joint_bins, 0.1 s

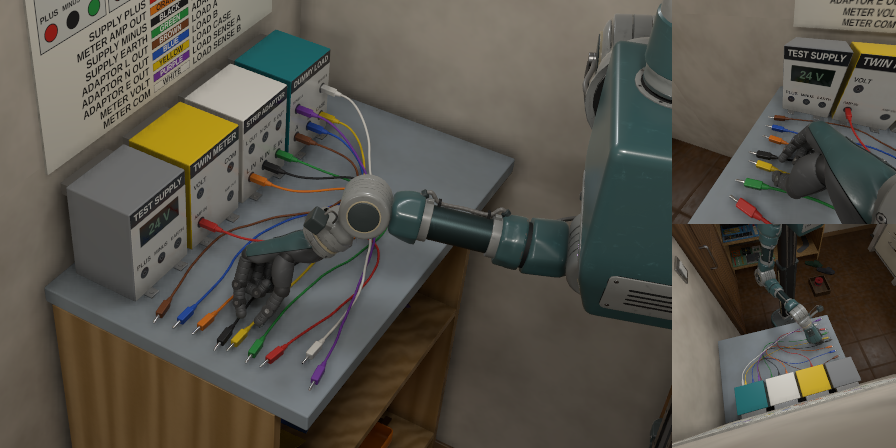R joints -7 12 0 104 27 -51 29, 493 -151 27, 16 53 -84, 95 -32 -2, 5, tips 15 32 125, 15 61 126, 7 44 75, -10 40 66, -22 39 60. Torso joints 860. Base. Camera 216 921 1104, 12 -76 -63, -98 -20 6

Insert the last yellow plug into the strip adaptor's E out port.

128 128 127 127 129 131 126 14 128 128 128 128 128 128 128 128 128 128 128 128 128 128 128 128 128 128 128
